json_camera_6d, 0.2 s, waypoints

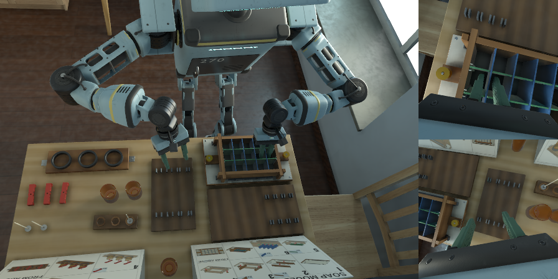R -113 72 1026, 12 74 66, -85 41 -31, 60. L 222 61 1193, -6 78 63, -99 4 -14, 20. Base. Camera 1914, 11 -45 -88
{"right": {"position": [-0.113, 0.072, 1.026], "rotation": [0.505, 0.525, -0.685, -0.855, 0.414, -0.312], "gripper": 0.060}, "left": {"position": [0.222, 0.061, 1.193], "rotation": [0.134, 0.629, -0.766, -0.989, 0.040, -0.140], "gripper": 0.020}, "base": [0.000, 0.000, 0.000]}

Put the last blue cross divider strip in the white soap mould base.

{"right": {"position": [-0.113, 0.072, 1.026], "rotation": [0.505, 0.525, -0.685, -0.855, 0.414, -0.312], "gripper": 0.060}, "left": {"position": [0.222, 0.052, 1.187], "rotation": [0.134, 0.630, -0.765, -0.989, 0.040, -0.141], "gripper": 0.020}, "base": [0.000, 0.000, 0.000]}
